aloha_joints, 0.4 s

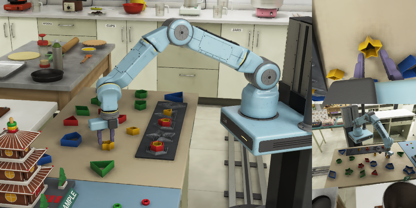R joints 1 58 10 74 -26 57 -101, 687 45 829, 0 0 -100, 99 13 0, 35. Torso joints 512. Base. Camera 919 1495 1527, -25 -90 -36, -96 27 0
[0.019, 1.011, 0.168, 1.298, -0.458, 0.996, -1.771, 0.48, 0.512, 0.000, 0.000, 0.000]

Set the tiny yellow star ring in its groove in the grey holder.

[0.018, 1.021, 0.168, 1.290, -0.458, 0.991, -1.770, 0.48, 0.512, 0.000, 0.000, 0.000]
